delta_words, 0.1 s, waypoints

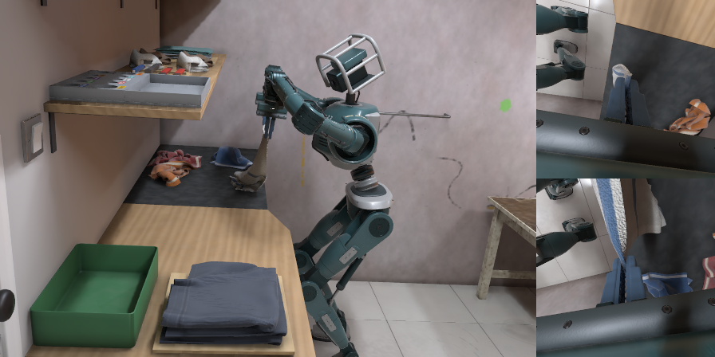R 18 438 2107, -9 100 -1, -99 -9 -5, 4. L 28 436 1869, -9 100 0, -99 -9 -5, 4. Base. Camera 1516, 2 31 95, 100 -6 0

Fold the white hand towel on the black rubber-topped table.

R right 29 away 1 ccw 1 close 4 L right 30 away 2 ccw 1 close 4 B500500500
